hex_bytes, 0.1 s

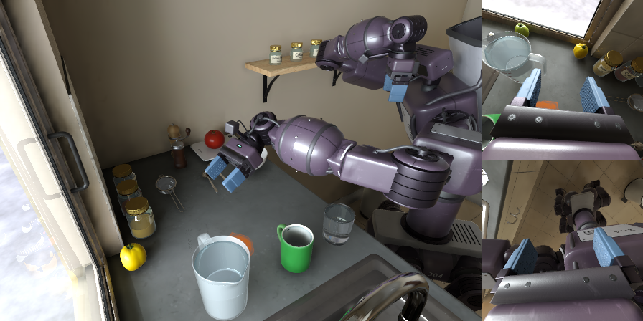R 453 287 859, 0 100 0, 26 0 97, 94. L -64 399 586, -68 50 -54, -61 3 79, 66. Camera 619, -2 51 86, 100 4 0

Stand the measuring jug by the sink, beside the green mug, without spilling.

8008008008008008000008028048007FA7FF806000
